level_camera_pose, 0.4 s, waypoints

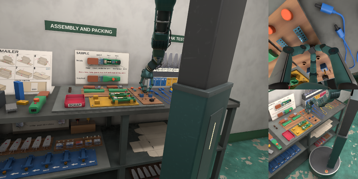R 112 319 1158, 0 100 0, 75 0 -66, 21, tips 0 -21 151, 12 7 152, -18 10 153. Base. Camera 357, 2 27 96, 100 -8 0
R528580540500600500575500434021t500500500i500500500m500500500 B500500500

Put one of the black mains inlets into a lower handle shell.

R523571534500600500575500434007t500504503i499500500m504498498
